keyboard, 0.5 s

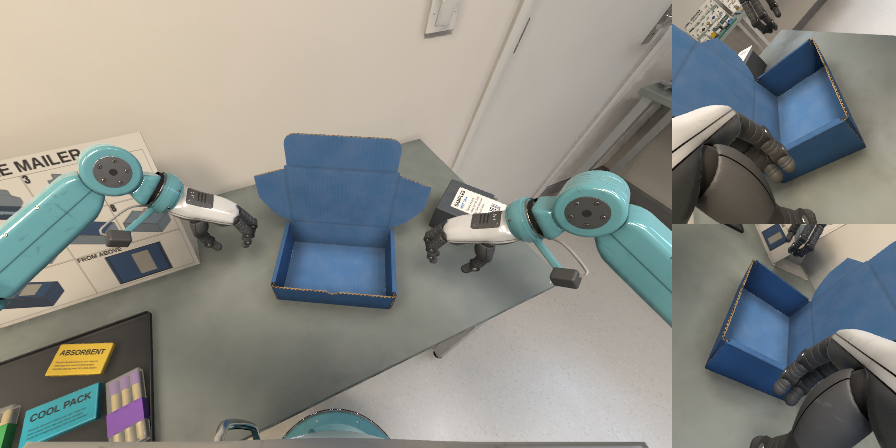R 211 450 265, 0 100 0, -90 0 43, 42, tips 15 18 124, 21 75 125, 4 75 126. L -204 452 307, 1 100 0, -97 1 -23, 37, tips 15 -21 125, 21 -73 125, 5 -73 125. Base. Head 0 52. Camera 581, 0 79 62, 100 0 0

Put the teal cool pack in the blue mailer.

L> a10 r1 s1 q1
